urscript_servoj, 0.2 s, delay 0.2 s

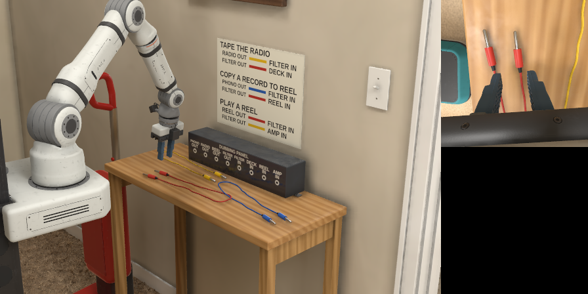R joints -23 47 102 19 31 -95, 549 248 84, -4 16 -99, 98 20 0, 32. Torso joints 584. Camera -571 -1616 879, 56 76 -33, 81 -59 0
servoj([-0.4017, 0.8125, 1.7859, 0.3317, 0.5360, -1.6552])
rq_move(181)
set_torso([0.584])

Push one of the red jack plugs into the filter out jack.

servoj([-0.4066, 0.8347, 1.7618, 0.3379, 0.5419, -1.6980])
